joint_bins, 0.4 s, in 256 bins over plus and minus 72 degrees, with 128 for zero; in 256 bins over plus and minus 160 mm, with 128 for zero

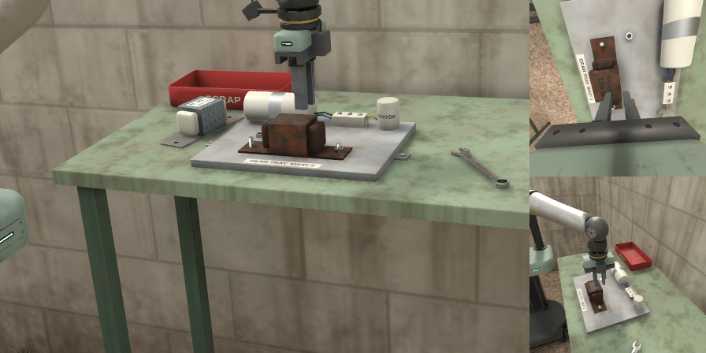R joints -26 48 24 57 -18 78 48, 565 398 978, 0 0 -100, 3 100 0, 20. Torso joints 465. Camera 1071 -877 1388, -39 84 -37, 92 39 -8

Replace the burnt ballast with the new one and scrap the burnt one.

124 140 110 102 141 138 199 47 128
